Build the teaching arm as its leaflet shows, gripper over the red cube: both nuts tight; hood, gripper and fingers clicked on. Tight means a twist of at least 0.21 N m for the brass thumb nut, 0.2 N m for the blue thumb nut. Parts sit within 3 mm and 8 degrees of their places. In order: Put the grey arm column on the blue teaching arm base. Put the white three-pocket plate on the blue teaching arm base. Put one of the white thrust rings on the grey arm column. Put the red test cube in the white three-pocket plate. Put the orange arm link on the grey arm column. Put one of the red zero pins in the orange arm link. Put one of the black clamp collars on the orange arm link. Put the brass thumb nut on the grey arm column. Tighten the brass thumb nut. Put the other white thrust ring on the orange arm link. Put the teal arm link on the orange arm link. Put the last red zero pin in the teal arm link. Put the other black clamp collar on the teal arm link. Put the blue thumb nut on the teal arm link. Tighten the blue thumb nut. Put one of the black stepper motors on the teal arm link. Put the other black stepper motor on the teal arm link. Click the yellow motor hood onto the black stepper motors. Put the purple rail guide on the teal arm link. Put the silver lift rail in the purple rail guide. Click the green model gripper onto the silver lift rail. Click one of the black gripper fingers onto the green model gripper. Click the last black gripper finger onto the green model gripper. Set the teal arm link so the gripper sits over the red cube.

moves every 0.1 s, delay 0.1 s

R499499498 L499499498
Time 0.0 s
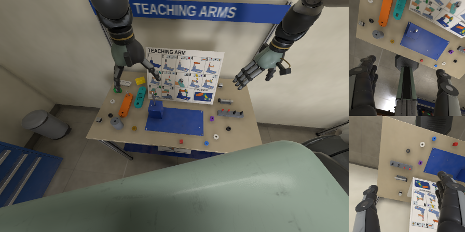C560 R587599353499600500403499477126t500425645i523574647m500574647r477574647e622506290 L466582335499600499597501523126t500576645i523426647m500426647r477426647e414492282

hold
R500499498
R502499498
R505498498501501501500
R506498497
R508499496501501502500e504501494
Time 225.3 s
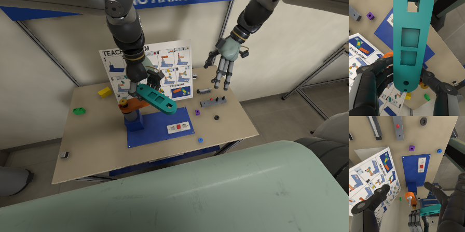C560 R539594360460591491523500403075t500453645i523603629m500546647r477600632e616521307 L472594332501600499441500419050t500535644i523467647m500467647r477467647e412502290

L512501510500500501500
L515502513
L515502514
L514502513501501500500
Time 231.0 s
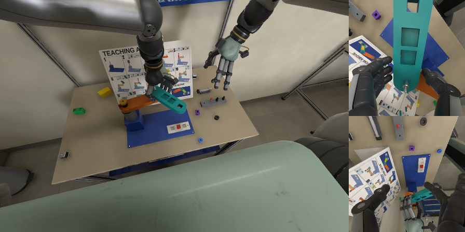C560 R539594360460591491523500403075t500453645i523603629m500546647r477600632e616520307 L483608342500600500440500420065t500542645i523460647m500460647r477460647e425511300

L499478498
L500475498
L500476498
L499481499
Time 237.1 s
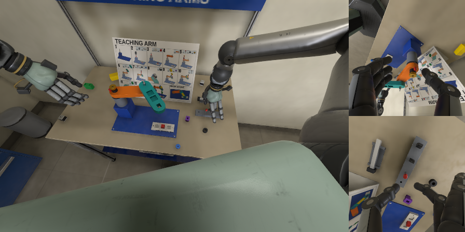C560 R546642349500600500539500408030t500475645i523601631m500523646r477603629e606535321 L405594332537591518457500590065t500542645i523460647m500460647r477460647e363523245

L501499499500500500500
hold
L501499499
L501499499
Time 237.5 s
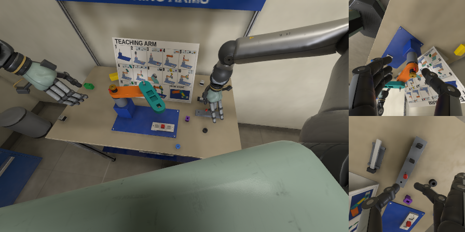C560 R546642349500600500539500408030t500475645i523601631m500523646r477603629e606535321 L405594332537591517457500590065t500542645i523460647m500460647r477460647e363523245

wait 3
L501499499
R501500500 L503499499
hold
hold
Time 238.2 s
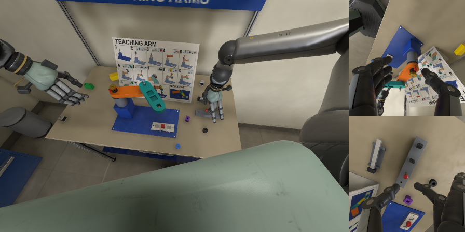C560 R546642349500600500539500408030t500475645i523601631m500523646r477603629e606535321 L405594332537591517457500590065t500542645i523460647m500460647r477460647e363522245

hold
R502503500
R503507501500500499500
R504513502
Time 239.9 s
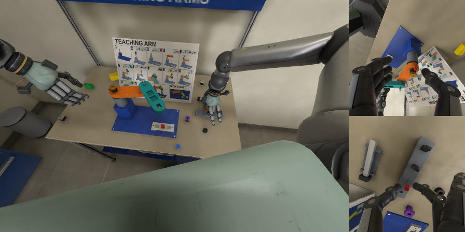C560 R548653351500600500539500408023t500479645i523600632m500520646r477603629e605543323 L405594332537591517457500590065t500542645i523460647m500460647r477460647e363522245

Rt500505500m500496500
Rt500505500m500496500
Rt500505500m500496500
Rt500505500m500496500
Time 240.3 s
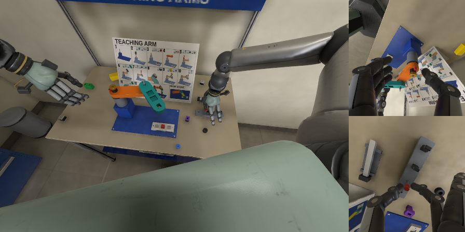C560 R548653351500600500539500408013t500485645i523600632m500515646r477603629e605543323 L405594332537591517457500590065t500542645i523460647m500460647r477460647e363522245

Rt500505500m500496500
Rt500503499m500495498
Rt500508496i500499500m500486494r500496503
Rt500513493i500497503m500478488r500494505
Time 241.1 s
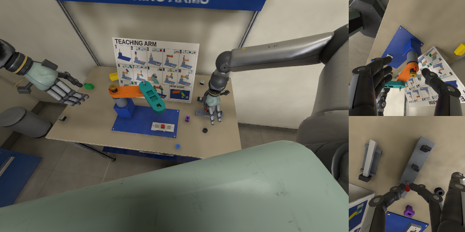C560 R548652351500600500539500408005t500489644i523594636m500512646r477596634e605542323 L405594332537591517457500590065t500542645i523460647m500460647r477460647e363522245

R500485499t500507497i500493504m500487495r500493505
R501486499t500505498i500493504m500490496
R501489499i500493504r500495503
Ri500494503r500497502
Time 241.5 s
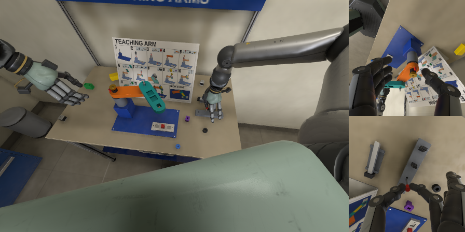C560 R548647350500600500539500408006t500488644i523586641m500512646r477589640e607540322 L405594332537591517457500590065t500542645i523460647m500460647r477460647e363522245

R500498499
hold
Ri500497501
R500498499i500497501r500501499
R496496500500499500500
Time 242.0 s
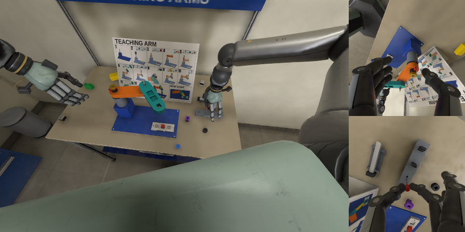C560 R548645350500600500539500408007t500488644i523579644m500512646r477586642e607539322 L405594332537591517457500590065t500542645i523460647m500460647r477460647e363522245

R490492501500497500500
R483487503500495500500r500498501
R476483504500493500500
R468477505500490500500r500496502
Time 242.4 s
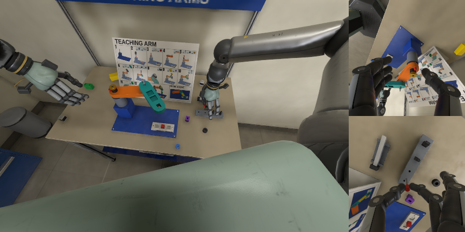C560 R542641352500600500544500410007t500488644i523578645m500512646r477586642e604538324 L405594332537591517457500590065t500542645i523460647m500460647r477460647e363522245

R462473506500488499500
R457469507500485499500e460479514
R455468507500482500500r500497501e457479512
R454467508500481500500e457478509
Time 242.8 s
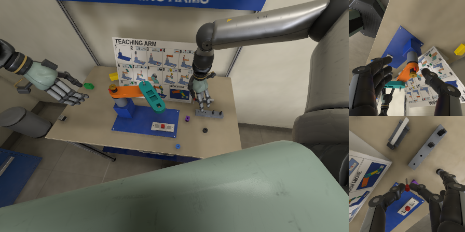C560 R525629355501600500562499421007t500488644i523578645m500512646r477583643e590530329 L405594332537591517457500590065t500542645i523460647m500460647r477460647e363522245

R453467507499480500500r500497501e452472505
R453467507499479500500r500497501e450471501
R454467508500479500500e452476498
R455467508500479500500e452480496 L501499499
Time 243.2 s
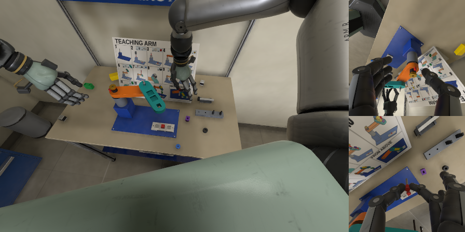C560 R504615358502600500583498444007t500488644i523578645m500512646r477579645e570519331 L406594332537591517457500590065t500542645i523460647m500460647r477460647e363522245

R456467507500479500500
R455468507500480500500
R454467507500480500500e444480483
R456469507500482500500e444482478
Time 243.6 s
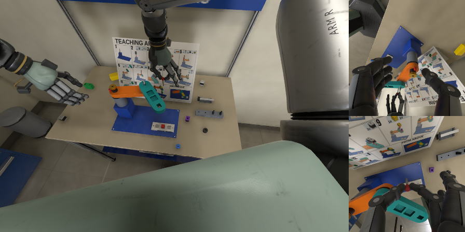C560 R483601361503600500596497473007t500488644i523578645m500512646r477578645e549510328 L406594332537591517457500590065t500542645i523460647m500460647r477460647e363522245

R458470507500484500500e445491478
R463475506500486500500
R467479506500489501500
R475491504500492501500t500507498m500488496
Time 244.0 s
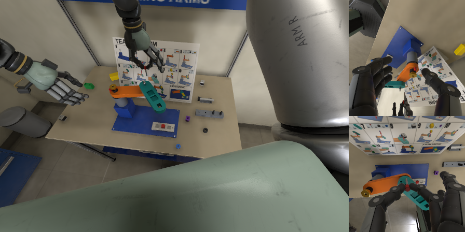C560 R465589365504600500600496496007t500488644i523578645m500512646r477578645e526505318 L406594332537591518457500590065t500542645i523460647m500460647r477460647e364522245

R483501503500494501500
R492507501500496500500t500508497m500487495
R499509499501497500500
R502506499
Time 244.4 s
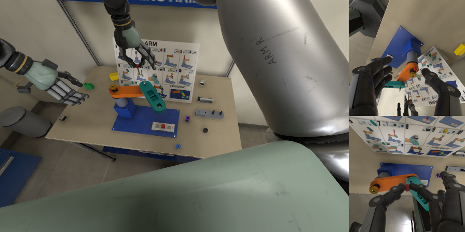C560 R458590366504600500600496505006t500488645i523578645m500512646r477578645e515508314 L406594332537591517457500590065t500542645i523460647m500460647r477460647e364522245

hold
hold
hold
hold
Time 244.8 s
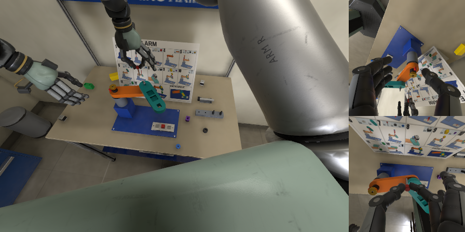C560 R458591366503600500600497506006t500488645i523578645m500512646r477578645e515509314 L406594332537591517457500590065t500542645i523460647m500460647r477460647e364522245

hold
hold
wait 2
R503499498
R504499498
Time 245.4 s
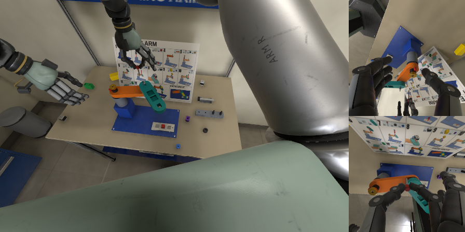C560 R458591366503600500600497506006t500488645i523578645m500512646r477578645e515509314 L406594332537591518457500590065t500542645i523460647m500460647r477460647e364522245

hold
hold
hold
R503501495
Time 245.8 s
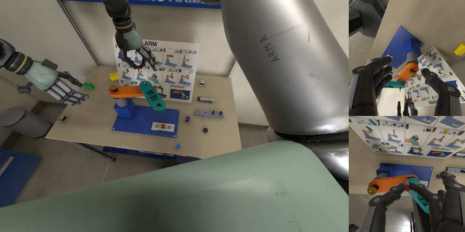C560 R459591366503600501600497506006t500488645i523578645m500512646r477578645e516508315 L406594332537591517457500590065t500542645i523460647m500460647r477460647e364522245

R505503492500500499500
R508504488
R509505486500500499500
R508504488500500499500
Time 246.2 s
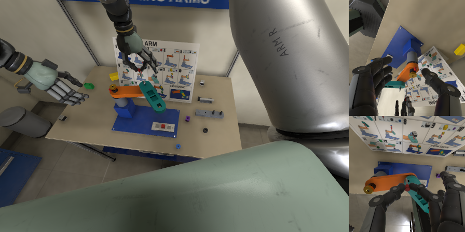C560 R461592362504600501600496506006t500488645i523578645m500512646r477578645e519507316 L406594332537591517457500590065t500542645i523460647m500460647r477460647e364522245

R505503491
R503501495499500499500
R502500497
hold
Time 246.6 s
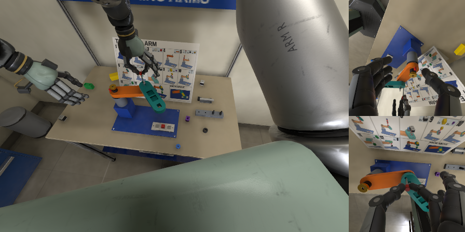C560 R462594360506600500600494506006t500488645i523578645m500512646r477578645e521506316 L406594332537591518457500590065t500542645i523460647m500460647r477460647e364522245

hold
hold
hold
hold
hold
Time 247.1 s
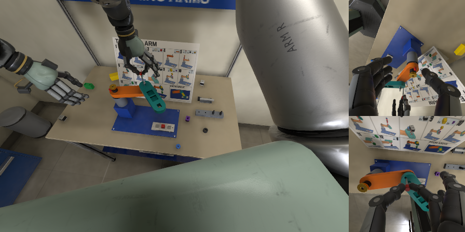C560 R462594360506600500600494506006t500488645i523578645m500512646r477578645e521506316 L406594332537591517457500590065t500542645i523460647m500460647r477460647e364522245

hold
R501502499501500501500
R501503499
R501504499501500501500
R501504499
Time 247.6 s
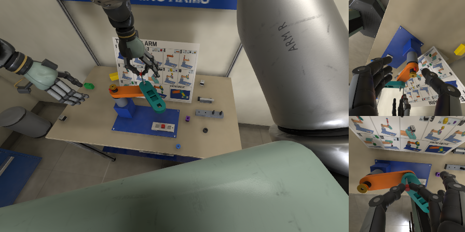C560 R462595360505600501600495506006t500488645i523578645m500512646r477578645e522506317 L406594332537591518457500590065t500542645i523460647m500460647r477460647e364522245

hold
hold
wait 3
R502500499
R501501499
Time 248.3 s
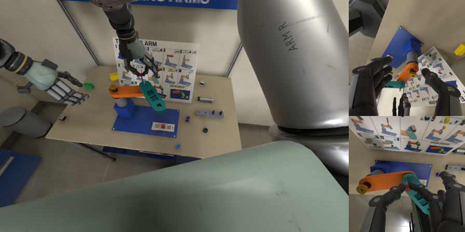C560 R462596360505600501600495506006t500488645i523578645m500512646r477578645e523507318 L406594332537591518457500590065t500542645i523460647m500460647r477460647e364522245

R501501499
hold
hold
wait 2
R502501499
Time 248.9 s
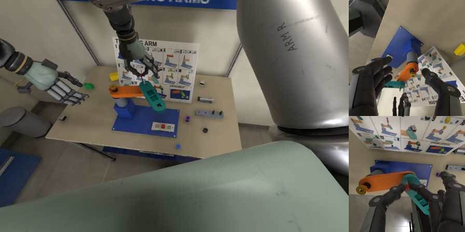C560 R462596360505600501600495506006t500488645i523578645m500512646r477578645e522507318 L406594332537591518457500590065t500542645i523460647m500460647r477460647e364522245

R502502499
hold
hold
hold
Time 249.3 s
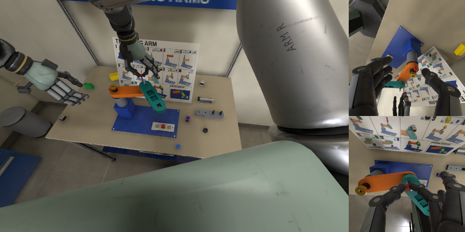C560 R462597360505600501600495506006t500488645i523578645m500512646r477578645e523508318 L406594332537591517457500590065t500542645i523460647m500460647r477460647e364522245

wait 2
R502503499
R502506499
R501509499
R501510499
R502508499
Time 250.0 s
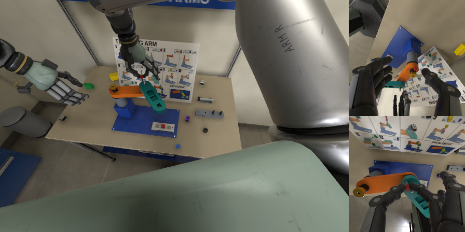C560 R462600360505600501600495506006t500488645i523578645m500512646r477578645e523509319 L406594332537591518457500590065t500542645i523460647m500460647r477460647e364522245

R502505499
R501504498
R501504498
hold
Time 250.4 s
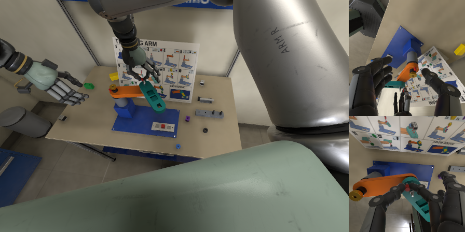C560 R462603360505600501600495506006t500488645i523578645m500512646r477578645e523510320 L406594332537591517457500590065t500542645i523460647m500460647r477460647e364522245

R502500499
hold
hold
hold
hold
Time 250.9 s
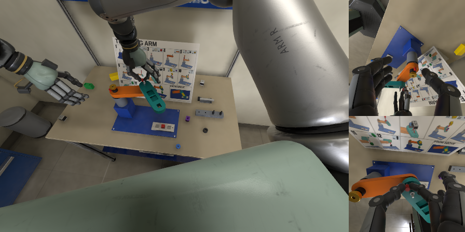C560 R462604360505600501600495506006t500488645i523578645m500512646r477578645e523511320 L406594332537591518457500590065t500542645i523460647m500460647r477460647e364522245

hold
Rt500507497m500488495
Rt500503499m500495498
Rt500499500m500501500
hold
Rt500499500
Rt500499500m500501500
Rt500498500m500502500
Rt500493500i500505498m500506500r500505498
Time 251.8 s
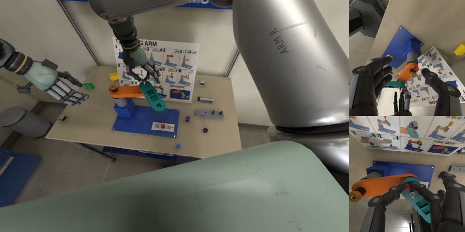C560 R462604360505600501600495506011t500486645i523578645m500514647r477578645e523511320 L406594332537591517457500590065t500542645i523460647m500460647r477460647e364522245

Ri500514492m500505500r500514492
Ri500517491m500503500r500517491
Ri500516490r500516490
Ri500512491r500512491
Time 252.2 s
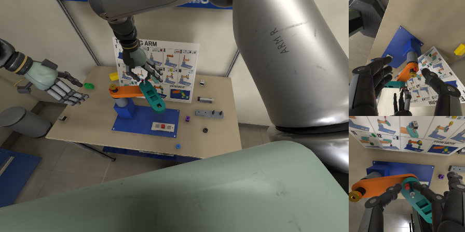C560 R462604360505600501600495506021t500480645i523592637m500519647r477593637e523511320 L406594332537591517457500590065t500542645i523460647m500460647r477460647e364522245

Ri500506495r500506495
hold
hold
Ri500504496r500504497
hold
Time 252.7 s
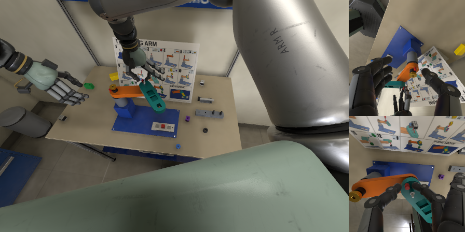C560 R462604360505600501600495506022t500479645i523599632m500519647r477600632e523511320 L406594332537591517457500590065t500542645i523460647m500460647r477460647e364522245

Ri500503497
Ri500504496
Ri500504496
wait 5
R502498499
R501495499
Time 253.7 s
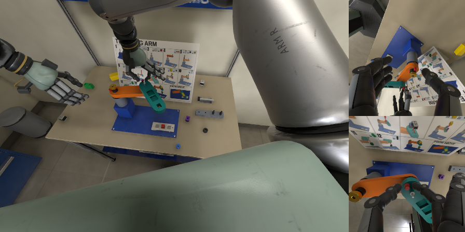C560 R462604360505600501600495506022t500479645i523599632m500519647r477603629e523511320 L406594332537591517457500590065t500542645i523460647m500460647r477460647e364522245

R501491499
R504488502500501500500
R507489506500504500500t500499500m500501500
R512501512500509500500t500495500m500505500
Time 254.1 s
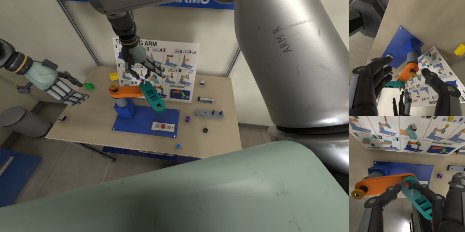C560 R462600361505600501600495504022t500479645i523599632m500519647r477603629e523509319 L406594332537591518457500590065t500542645i523460647m500460647r477460647e364522245

R517516515501514501500t500492500m500508500
R523525514501519501500t500489500m500511500
R529526510501524501500
R536525498501529501500
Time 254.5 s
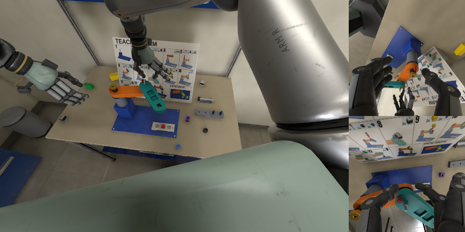C560 R470607367504600501598496480038t500472645i523599633m500527647r477603629e527513323 L406594332537591517457500590065t500542645i523460647m500460647r477460647e364522245

R541523487501532501500
R542520480501534501500
R542518476501537500500
R540517474501538500500
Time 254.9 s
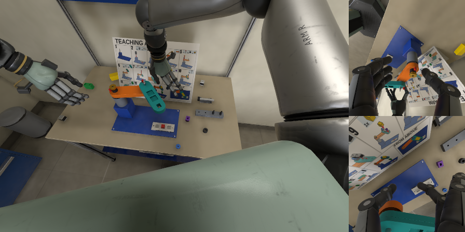C560 R487617362503600501576498435046t500468645i523599633m500531647r477603629e547519331 L406594332537591518457500590065t500542645i523460647m500460647r477460647e363522245

R539515474501538501500e542510503
R538514474501538501500e538501498
R537512473500538501500e536504497
R537512472500538501500e537511497
